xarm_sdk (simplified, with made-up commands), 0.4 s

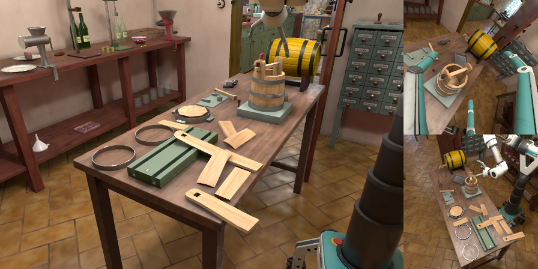R 440 -282 365, -2 -86 -50, -100 -3 9, 175, tips 0 -96 200, 83 48 200, -83 48 200. Base. Camera 371 915 517, 26 -85 -45, -96 -29 0
arm.set_servo_cartesian([440.0, -281.8, 365.3, 170.1, -59.4, -80.0])
arm.set_gripper_position(850)
arm.move_thumb(0.0, -96.2, 199.6)
arm.move_index(83.2, 48.0, 199.6)
arm.move_middle(-83.2, 48.0, 199.6)
base.move(0.0, 0.0, 0.0)

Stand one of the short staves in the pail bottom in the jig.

arm.set_servo_cartesian([440.9, -282.0, 364.8, 170.1, -59.5, -80.0])
base.move(19.8, -8.4, 12.9)
